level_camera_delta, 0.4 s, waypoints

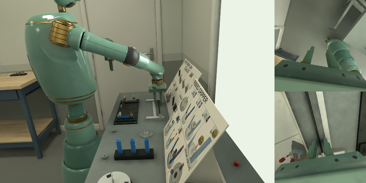R 99 483 1145, 0 100 0, -100 0 4, 24. L -245 336 1581, 0 100 0, 26 0 -97, 40. Base. Camera 508, -3 33 94, 100 8 0

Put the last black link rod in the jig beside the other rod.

R500503500500500500500 L500500500500500500500
